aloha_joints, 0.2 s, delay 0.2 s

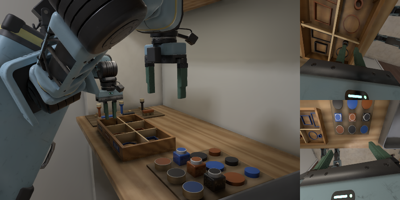R joints 50 114 7 129 124 -96 38, 313 -389 262, 0 0 -100, 0 -100 0, 110. L joints 132 26 -97 122 -83 83 -1, 381 63 93, 0 0 -100, -99 12 0, 24. Torso joints 352. Base. Camera -85 -843 358, 59 78 -19, 79 -61 -4
[2.300, 0.446, -1.701, 2.138, -1.452, 1.442, -0.016, 0.22, 0.870, 1.982, 0.126, 2.244, 2.173, -1.673, 0.662, 1.00, 0.352, 0.000, 0.000, 0.000]

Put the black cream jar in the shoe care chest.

[2.300, 0.445, -1.701, 2.137, -1.451, 1.443, -0.016, 0.22, 0.889, 1.965, 0.098, 2.231, 2.152, -1.677, 0.662, 1.00, 0.352, 0.000, 0.000, 0.000]
